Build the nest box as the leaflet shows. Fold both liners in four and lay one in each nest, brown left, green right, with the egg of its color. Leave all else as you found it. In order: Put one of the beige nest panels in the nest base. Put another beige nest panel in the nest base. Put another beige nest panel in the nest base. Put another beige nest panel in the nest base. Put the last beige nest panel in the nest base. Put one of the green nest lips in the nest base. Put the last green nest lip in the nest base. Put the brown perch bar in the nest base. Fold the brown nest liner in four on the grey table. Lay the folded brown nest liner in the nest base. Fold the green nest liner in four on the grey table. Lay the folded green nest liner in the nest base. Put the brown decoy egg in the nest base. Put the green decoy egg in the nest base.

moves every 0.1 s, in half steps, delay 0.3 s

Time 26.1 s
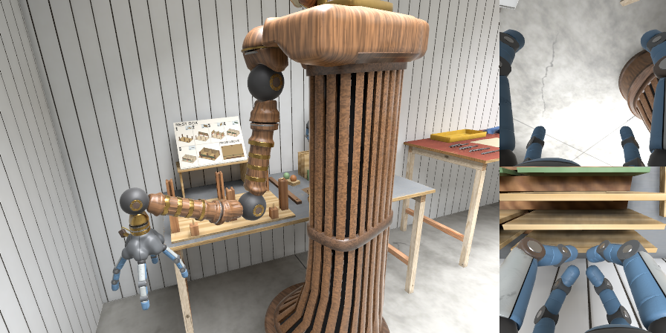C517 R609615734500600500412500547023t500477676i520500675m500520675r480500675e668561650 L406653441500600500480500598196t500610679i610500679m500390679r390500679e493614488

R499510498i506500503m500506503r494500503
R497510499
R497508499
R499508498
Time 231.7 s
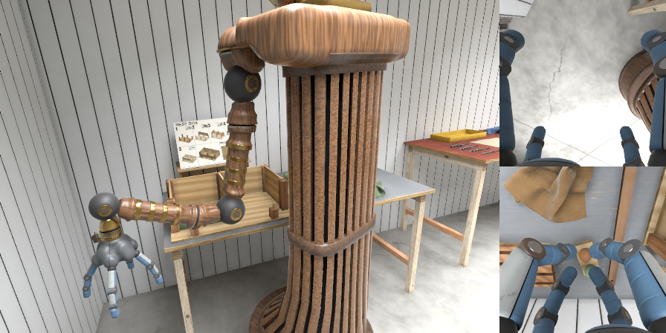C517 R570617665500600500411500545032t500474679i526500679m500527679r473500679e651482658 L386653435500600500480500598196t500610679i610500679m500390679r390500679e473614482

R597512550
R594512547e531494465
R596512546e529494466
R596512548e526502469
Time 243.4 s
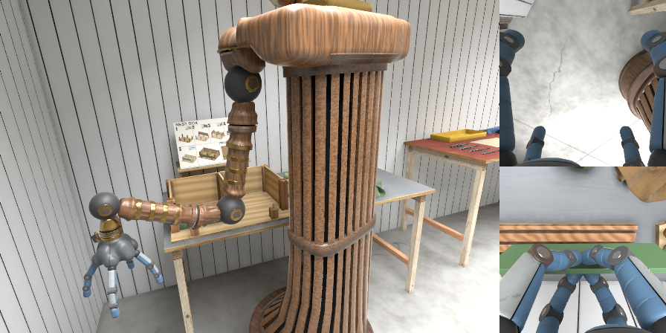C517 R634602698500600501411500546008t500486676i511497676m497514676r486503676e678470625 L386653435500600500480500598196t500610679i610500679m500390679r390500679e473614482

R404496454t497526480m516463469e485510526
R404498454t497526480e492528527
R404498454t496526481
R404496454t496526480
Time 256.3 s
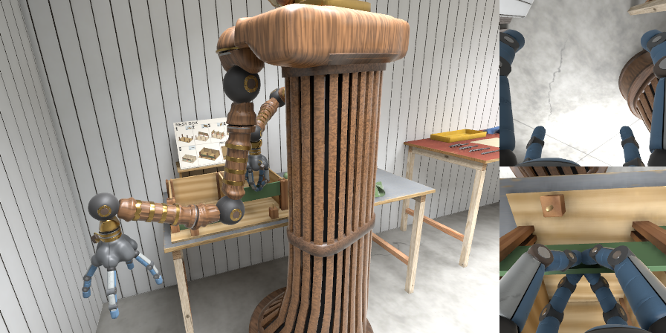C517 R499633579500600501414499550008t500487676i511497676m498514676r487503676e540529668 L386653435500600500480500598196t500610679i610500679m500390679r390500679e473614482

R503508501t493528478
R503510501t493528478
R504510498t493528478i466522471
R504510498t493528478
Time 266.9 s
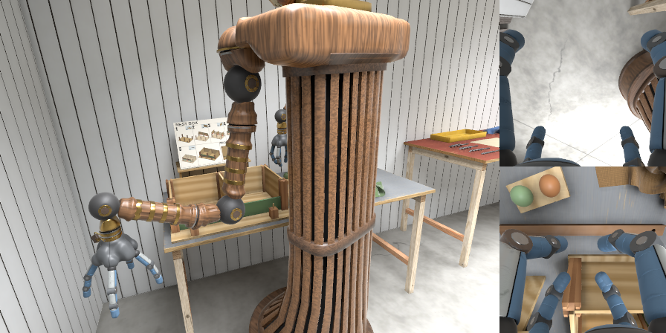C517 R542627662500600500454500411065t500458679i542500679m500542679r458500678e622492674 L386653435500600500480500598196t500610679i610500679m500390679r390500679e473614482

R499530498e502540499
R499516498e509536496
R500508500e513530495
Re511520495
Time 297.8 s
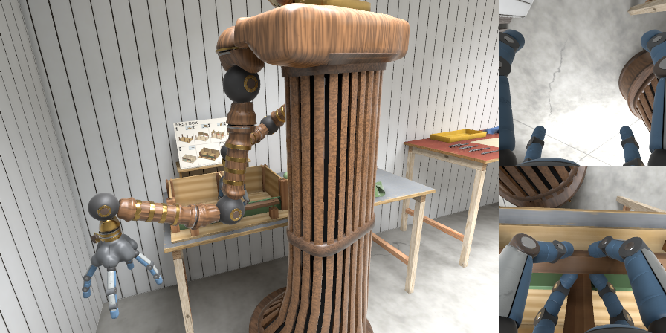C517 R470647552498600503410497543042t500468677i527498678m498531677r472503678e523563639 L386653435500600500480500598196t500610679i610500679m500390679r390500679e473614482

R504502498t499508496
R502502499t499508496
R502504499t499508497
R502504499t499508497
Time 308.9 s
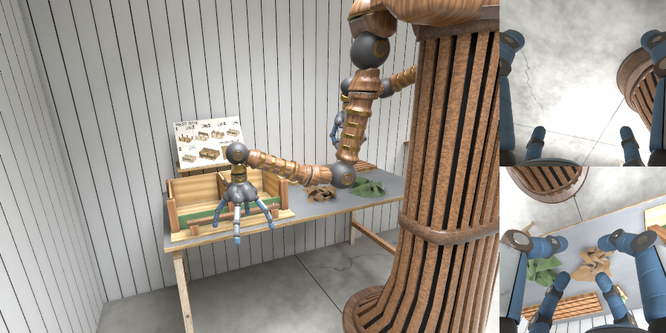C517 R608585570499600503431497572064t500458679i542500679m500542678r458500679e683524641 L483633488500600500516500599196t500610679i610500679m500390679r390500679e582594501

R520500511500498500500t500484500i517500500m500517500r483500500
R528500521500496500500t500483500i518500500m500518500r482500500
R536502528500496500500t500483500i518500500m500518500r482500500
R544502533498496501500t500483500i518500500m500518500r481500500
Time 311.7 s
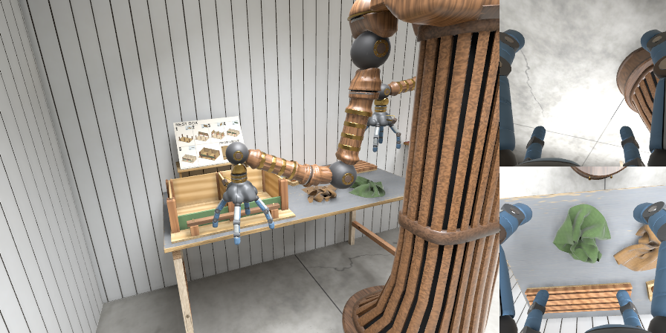C517 R670598624499600500415499552180t500401679i600500679m500600679r400500679e771509638 L483633488500600500516500599196t500610679i610500679m500390679r390500679e581594501

R535512531502496499500
R526510521
R519506514500498500500
R512502508
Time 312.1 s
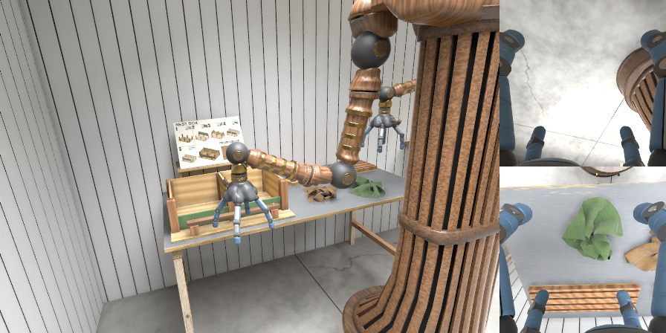C517 R679602633500600500413500549180t500401679i600500679m500600679r400500679e780506633 L483633488500600500516500599196t500610679i610500679m500390679r390500679e581594501

R506500504
hold
hold
hold
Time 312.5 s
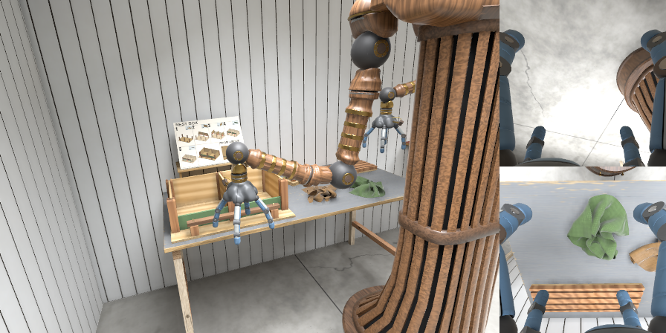C517 R683603636500600500412500547180t500401679i600500679m500600679r400500679e783505631 L483633488500600500516500599196t500610679i610500679m500390679r390500679e581594501

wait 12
Le499500509
hold
hold
Le498500512
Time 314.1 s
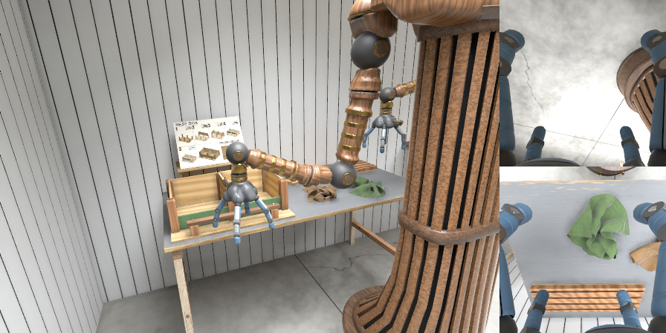C517 R683603636500600500412500547180t500401679i600500679m500600679r400500679e783505631 L483633488500600500516500599196t500610679i610500679m500390679r390500679e581594501

hold
hold
Le498500512
hold
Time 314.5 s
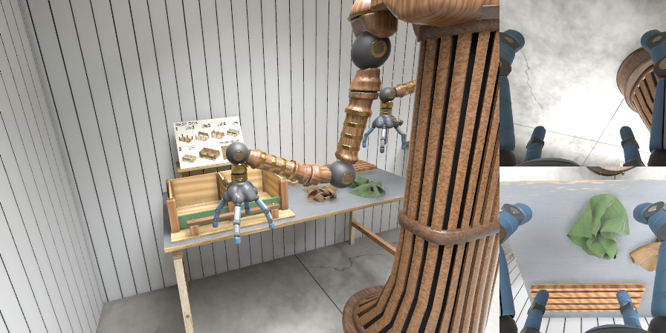C517 R683603636500600500412500547180t500401679i600500679m500600679r400500679e783505631 L483633488500600500516500599196t500610679i610500679m500390679r390500679e581594503

Le497500514
hold
Le498498512
hold
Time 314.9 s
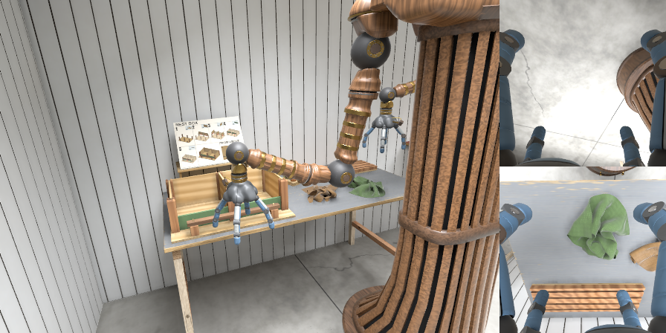C517 R683603636500600500412500547180t500401679i600500679m500600679r400500679e783505631 L483633488500600500516500599196t500610679i610500679m500390679r390500679e581594505

Le497500512
hold
Le497498514
hold
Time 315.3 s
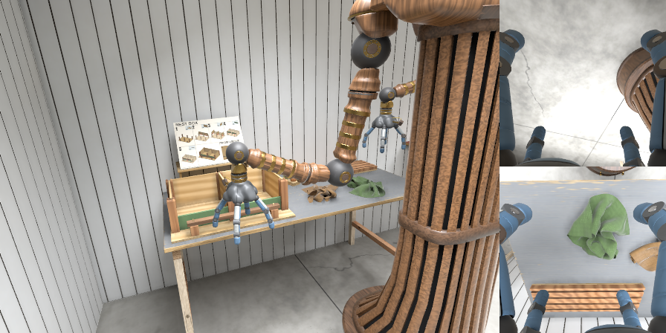C517 R683603636500600500412500547180t500401679i600500679m500600679r400500679e783505631 L483633488500600500516500599196t500610679i610500679m500390679r390500679e580594507

Le496498517
hold
Le496498517
Le495498519
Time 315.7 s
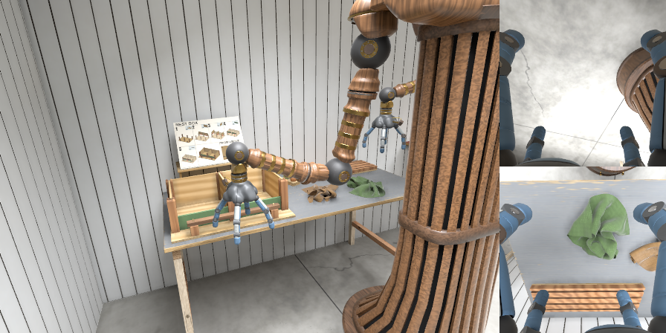C517 R683603636500600500412500547180t500401679i600500679m500600679r400500679e783505631 L483633488500600500516500599196t500610679i610500679m500390679r390500679e580593511

Le495498519
Le495498519
Le494496522
Le495496524
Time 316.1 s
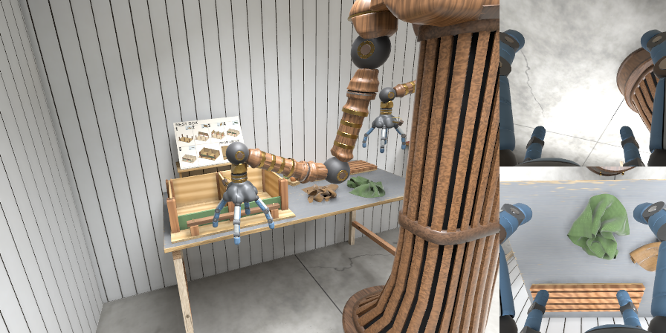C517 R683603636500600500412500547180t500401679i600500679m500600679r400500679e783505631 L483633488500600500516500599196t500610679i610500679m500390679r390500679e579593513

Le493496525
Le492494527
Le491494530
Le492492532
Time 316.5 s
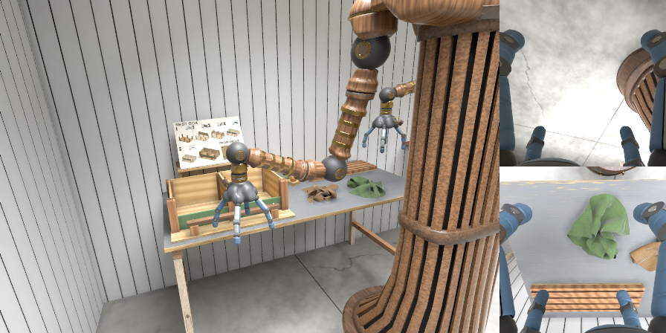C517 R683603636500600500412500547180t500401679i600500679m500600679r400500679e783505631 L483633488500600500516500599196t500610679i610500679m500390679r390500679e578593518

Le488492533
Le487490536
Le486488539
L501498497e485486541
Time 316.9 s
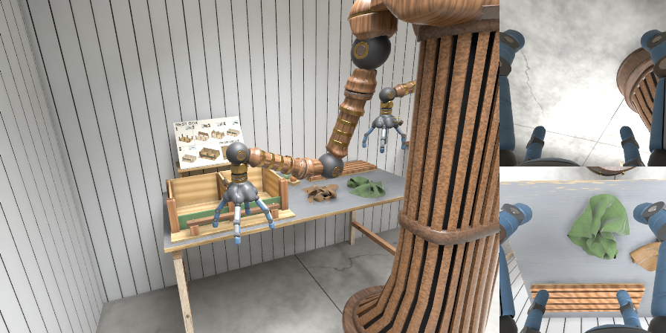C517 R683603636500600500412500547180t500401679i600500679m500600679r400500679e783505631 L483633488500600500516500599196t500610679i610500679m500390679r390500679e576591524

Le484484544
Le484482544
Le482480545
Le480478545
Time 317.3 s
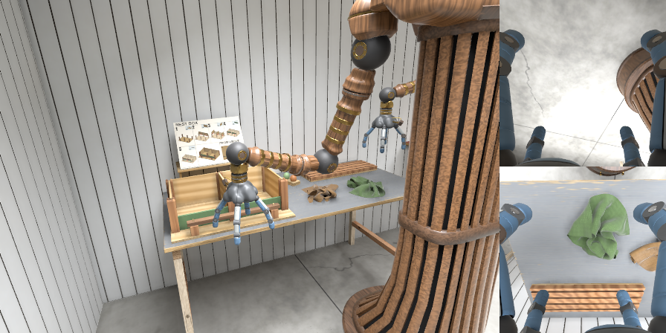C517 R683603636500600500412500547180t500401679i600500679m500600679r400500679e783505631 L483633488500600500516500599196t500610679i610500679m500390679r390500679e573589532

Le480476545
Le477474544
Le477472544
Le476470545
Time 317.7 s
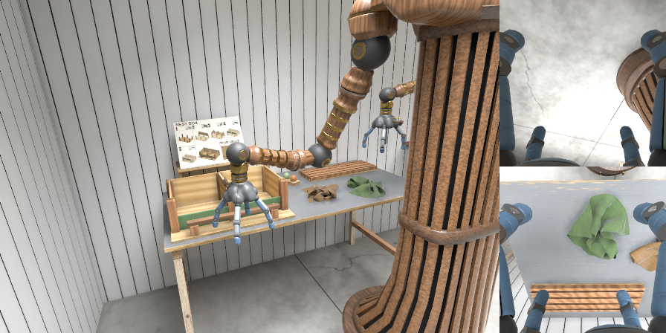C517 R683603636500600500412500547180t500401679i600500679m500600679r400500679e783505631 L483633488500600500516500599196t500610679i610500679m500390679r390500679e569585541

Le475470543
Le474468541
Le474464541
Le471462540
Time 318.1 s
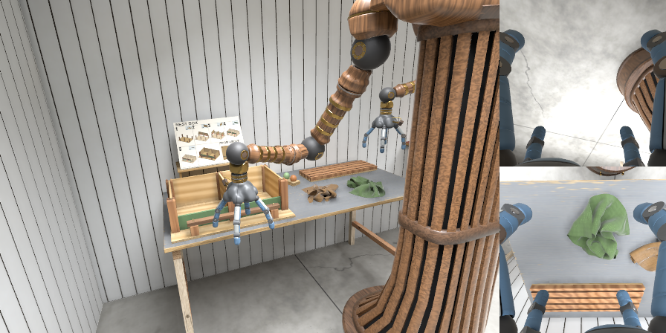C517 R683603636500600500412500547180t500401679i600500679m500600679r400500679e783505631 L483633488500600500516500599196t500610679i610500679m500390679r390500679e564578551

Le471460538
Le472460536
Le471458534
Le470456532
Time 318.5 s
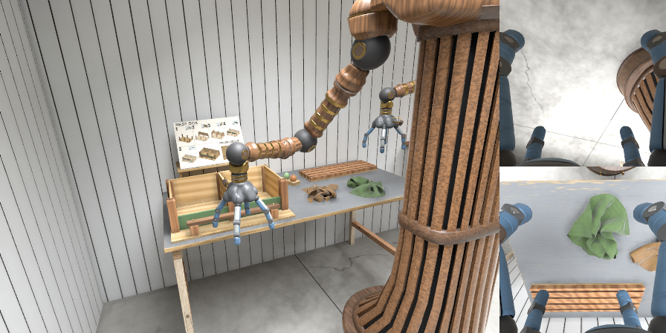C517 R683603636500600500412500547180t500401679i600500679m500600679r400500679e783505631 L483633488500600500516500599196t500610679i610500679m500390679r390500679e557571559

Le469454530
Le472458527
L501498502
L504496505
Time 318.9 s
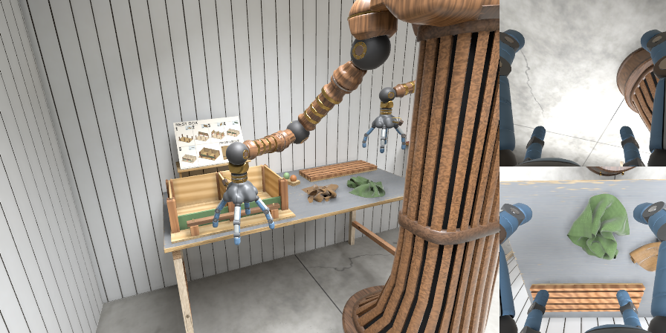C517 R683603636500600500412500547180t500401679i600500679m500600679r400500679e783505631 L483633488500600500516500599196t500610679i610500679m500390679r390500679e548559568

L507492510500498500500
L510486519500496500500
L515480535500492500500e517480536
L520474548500490500500e524472546
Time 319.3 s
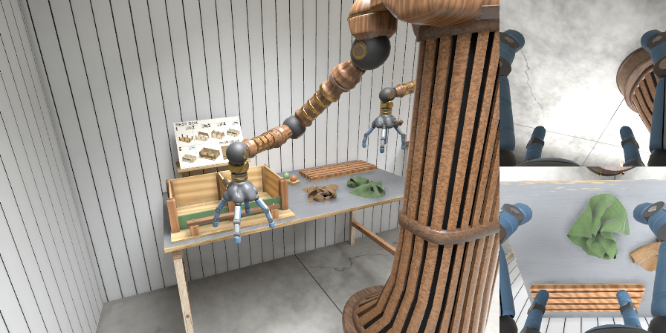C517 R683603636500600500412500547180t500401679i600500679m500600679r400500679e783505631 L484632489500600500515500599196t500610679i610500679m500390679r390500679e547556570

L525468559500490500500
L527464564500488500500
L530462570501486497500
L530462572501486497500
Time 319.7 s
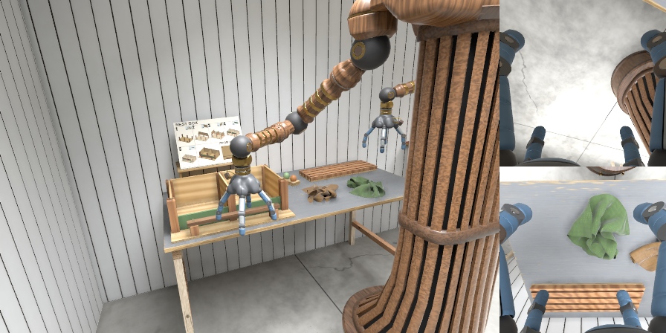C517 R683603636500600500412500547180t500401679i600500679m500600679r400500679e783505631 L487628497499600500510500600196t500610679i610500679m500390679r390500679e551553577

L529460573499488498500
L530462572500488500500
L530464572502486499500
L533466573501486497500
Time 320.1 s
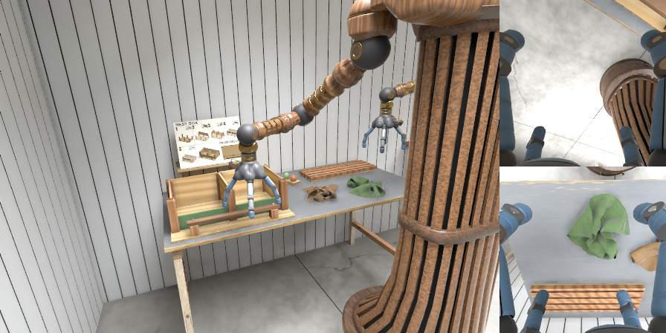C517 R683603636500600500412500547180t500401679i600500679m500600679r400500679e783505631 L493620513499600500500500600196t500610679i610500679m500390679r390500679e561545589

L537470571501486497500
L540476570502486499500
L543480571502486499500e579470532
L546482572499484498500e583472528
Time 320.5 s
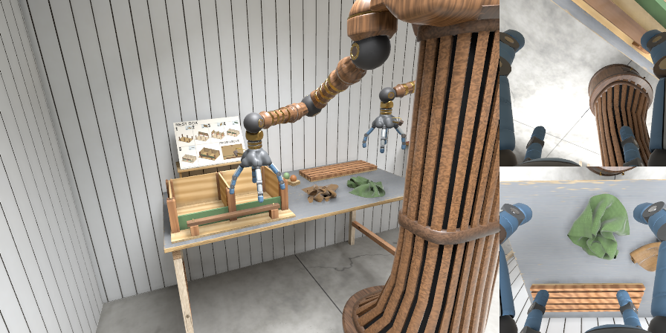C517 R683603636500600500412500547180t500401679i600500679m500600679r400500679e783505631 L500612530499600500489500599196t500610679i610500679m500390679r390500679e573536600

L547486571499484498500
L547488571502486499500
L549488570502486499500
L549486569499486498500
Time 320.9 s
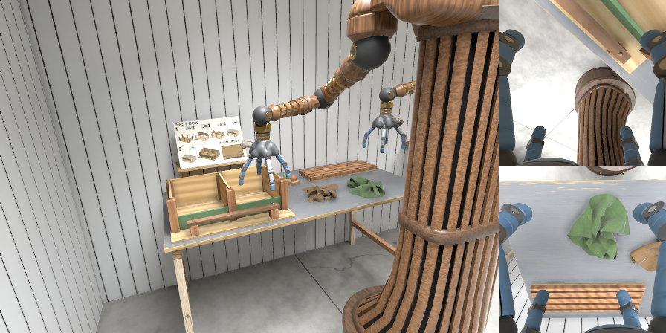C517 R683603636500600500412500547180t500401679i600500679m500600679r400500679e783505631 L510608546500600500477500597196t500610679i610500679m500390679r390500679e590529607

L547486571499486498500
L547488571502484499500
L549488569502484499500
L549488569500486500500
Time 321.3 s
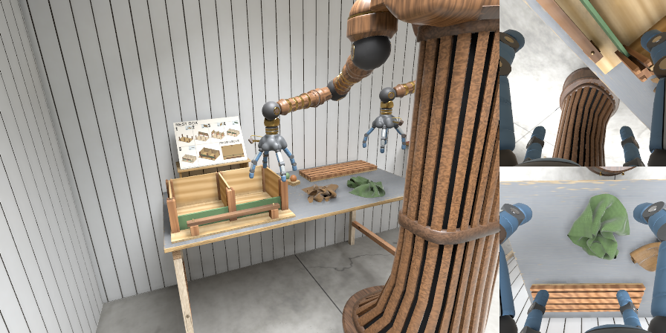C517 R683603636500600500412500547180t500401679i600500679m500600679r400500679e783505631 L521605562500600500466500594196t500610679i610500679m500390679r390500679e608520612

L547488571500486500500
L549490570502484499500
L551492565501484497500
L553494564499482498500
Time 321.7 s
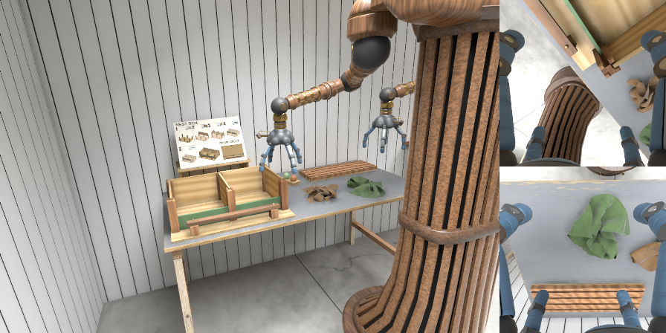C517 R683603636500600500412500547180t500401679i600500679m500600679r400500679e783505631 L533602580499600500454500589196t500610679i610500679m500390679r390500679e629508612

L555496564500482500500e561460485
L559500562502480499500
L562502559502480499500
L564502558500480500500
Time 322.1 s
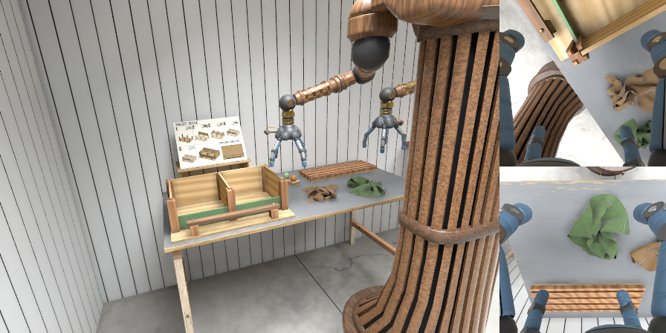C517 R683603636500600500412500547180t500401679i600500679m500600679r400500679e783505631 L544601593500600499443500582196t500610679i610500679m500390679r390500679e640501610

L564502558500480500500
L564502558502478499500
L562502559502478499500
L561504557500480500500e537474480
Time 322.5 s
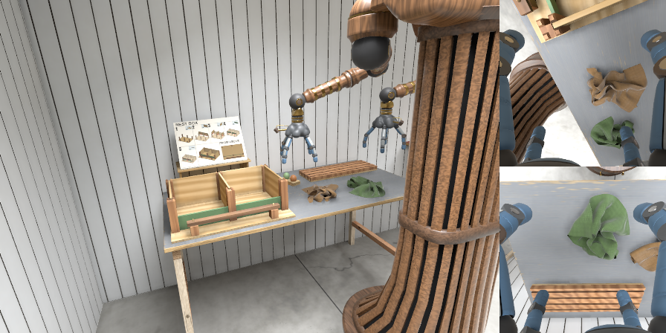C517 R683603636500600500412500547180t500401679i600500679m500600679r400500679e783505631 L558601607500600500431500572196t500610679i610500679m500390679r390500679e653494605

L561504557500480500500
L559502553502480499500
L552500545502484499500
L542500537500486500500
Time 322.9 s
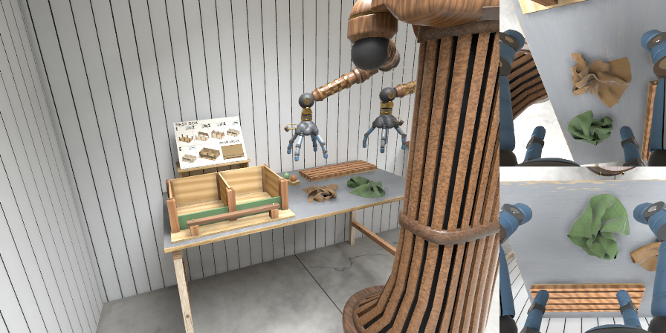C517 R683603636500600500412500547180t500401679i600500679m500600679r400500679e783505631 L572602620499600500420500560196t500610679i610500679m500390679r390500679e663488600

L530500529502490499500
L519500518502494499500
L509500507
L503500501499498498500
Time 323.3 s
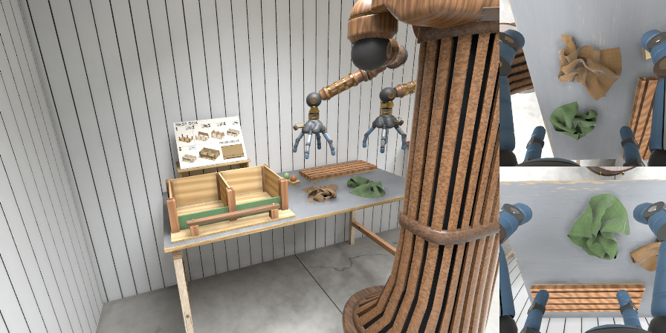C517 R683603636500600500412500547180t500401679i600500679m500600679r400500679e783505631 L583603630499600500413500549196t500610679i610500679m500390679r390500679e669486596

hold
hold
hold
hold
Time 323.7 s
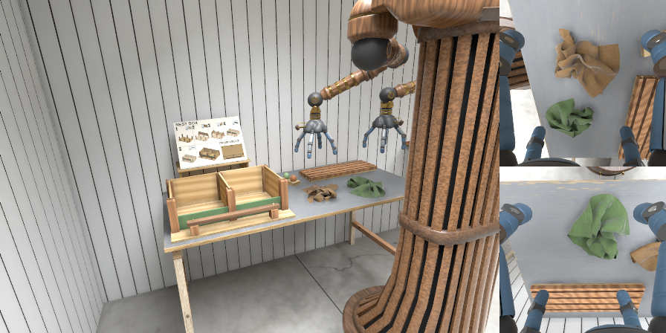C517 R683603636500600500412500547180t500401679i600500679m500600679r400500679e783505631 L585603632500600500412500547196t500610679i610500679m500390679r390500679e670486595

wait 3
L497500497t500497500i497500500m500503500r504500500
L497500497500502500500t500491500i491500500m500509500r509500500
L497500499500508500500t500488500i488500500m500512500r512500500
L498502501502512499500t500490500i489500500m500511500r511500500
L496504502502518499500t500493500i489500500m500511500r511500500
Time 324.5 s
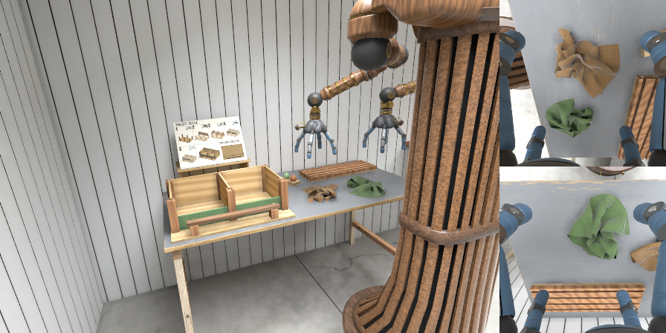C517 R683603636500600500412500547180t500401679i600500679m500600679r400500679e783505631 L585603632500600500412500547196t500607679i607500679m500393679r393500679e670486596

L497504503500526500500t500495500i489500500m500511500r511500500
L496504506500530500500t500495500i489500500m500511500r511500500
L496506506501532502500t500494500i489500500m500511500r511500500
L495508504501534502500t500492500i489500500m500511500r511500500
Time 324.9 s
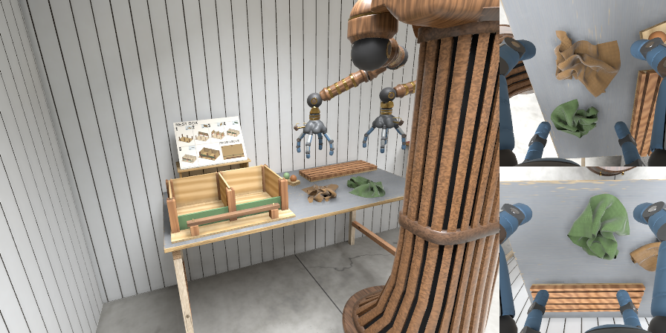C517 R683603636500600500412500547180t500401679i600500679m500600679r400500679e783505631 L584604633500600500420500560165t500594679i590500679m500410679r410500679e670488596

L496508506500536500500t500492500i489500500m500511500r511500500e492510506
L496506506502534499500t500491500i488500500m500512500r512500500e490510507
L496506506502534499500t500491500i488500500m500512500r512500500
L496506506500534500500t500491500i488500500m500512500r512500500
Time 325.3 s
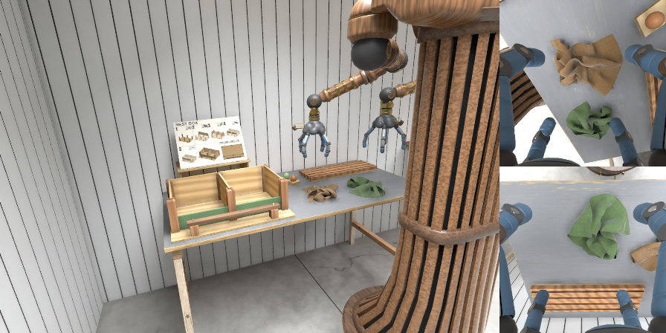C517 R683603636500600500412500547180t500401679i600500679m500600679r400500679e783505631 L584605635499600500435500576145t500586679i579500679m500421679r422500679e670490596

L496506506500534500500t500491500i488500500m500512500r512500500
L494508507500534500500t500491500i488500500m500512500r512500500
L494508507500534500500t500489500i488500500m500512500r512500500e488510507
L494506507502534499500t500488500i487500500m500513500r513500500e490508507
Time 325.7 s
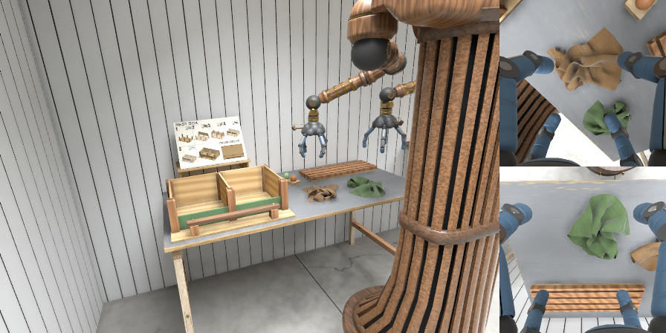C517 R683603636500600500412500547180t500401679i600500679m500600679r400500679e783505631 L583607637500600500458500591119t500574679i564500679m500436679r436500679e669493596

L496506506502534499500t500488500i494500500m500506500r506500500
L496506506500534500500t500487500i494500500m500506500r506500500
L497506508500536500500t500487500i496500500m500504500
L496506506500536500500t500496499i492500498m500508498r508500498
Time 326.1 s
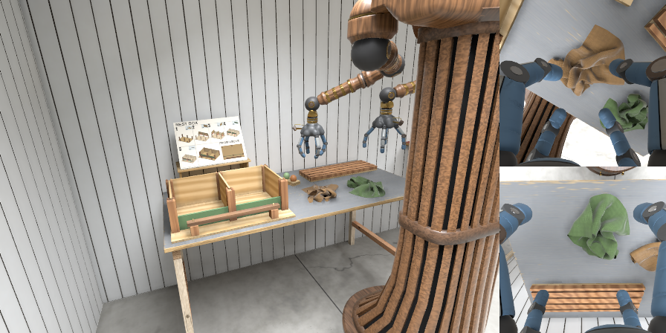C517 R683603636500600500412500547180t500401679i600500679m500600679r400500679e783505631 L582609639500600500483500599090t500560679i549500679m500451679r451500679e668495597

L496506506502534499500t500487495i479500492m500521492r521500492
L496508506502534499500t500497499i497500499m500503499r503500499
L494508507500534500500t500489498i490500497m500510497r510500497e491512504
L494506507500534500500t500503502i511500504m500489504r489500504
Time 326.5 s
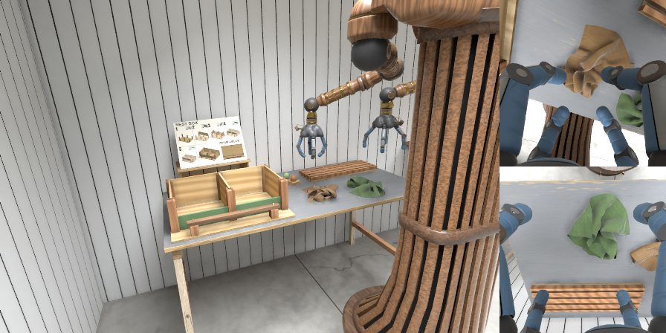C517 R683603636500600500412500547180t500401679i600500679m500600679r400500679e783505631 L582610641500600500511500599071t500548679i542500678m500458678r458500678e667499597

L496506506502534499500
L495508504502534499500t500505502
L495508504500532500500t500502501
L496506502500520500500
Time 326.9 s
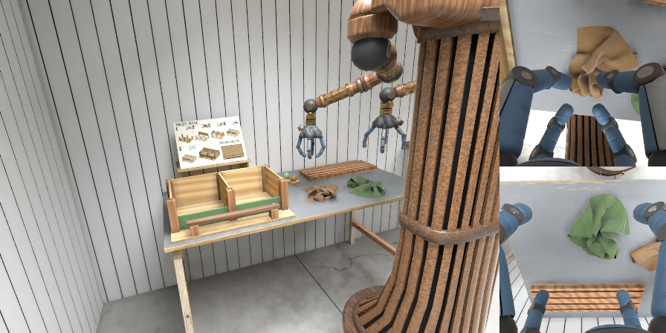C517 R683603636500600500412500547180t500401679i600500679m500600679r400500679e783505631 L581612643500600500536500593060t500541677i538500677m500462677r462500677e666502597

Lr499500500
hold
hold
L498504501500514500500
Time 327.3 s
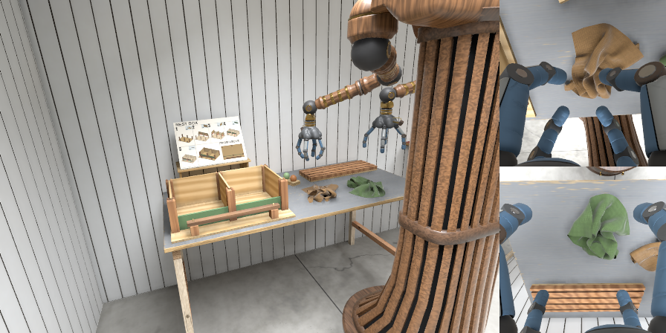C517 R683603636500600500412500547180t500401679i600500679m500600679r400500679e783505631 L580614645500600500553500584069t500545679i544500679m500456679r456500679e665505597

L497510503500530500500e491510504
L495512504500536500500e492518501
L495512504500534500500e490518502
L495512504500534500500
L495512504502534499500
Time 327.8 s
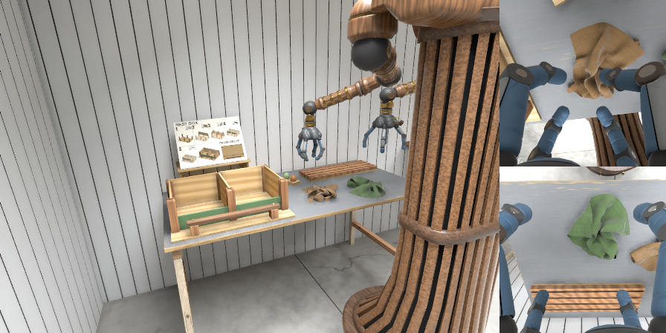C517 R683603636500600500412500547180t500401679i600500679m500600679r400500679e783505631 L580615645500600500562500578070t500545679i544500679m500456679r456500679e664506597

L495512504502534499500
L495512504500534500500
L495512504500536500500
L495512504502536499500
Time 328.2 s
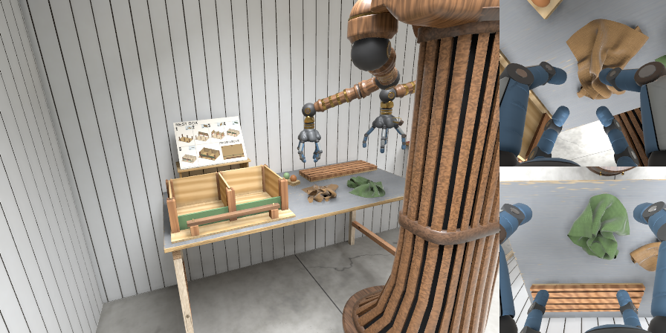C517 R683603636500600500412500547180t500401679i600500679m500600679r400500679e783505631 L580618647500600500581500559070t500545679i544500679m500456679r456500679e663510597

L495512504502534499500e490514502
L498512505500534500500
L497512503500534500500
L495512504500534500500
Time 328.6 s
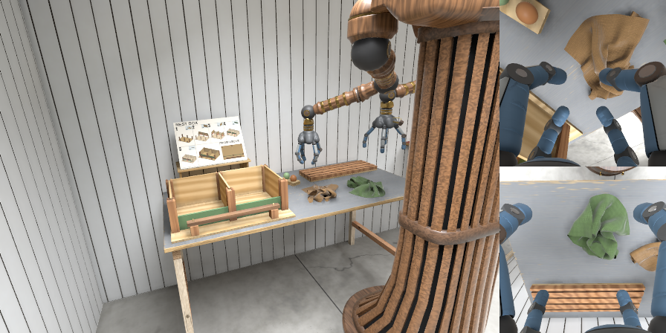C517 R683603636500600500412500547180t500401679i600500679m500600679r400500679e783505631 L579621648500600500594500535070t500545679i544500679m500456679r456500679e662515596

L495512504502534499500
L495512504502534499500
L493512505501534502500
L495512504500534500500e487516501
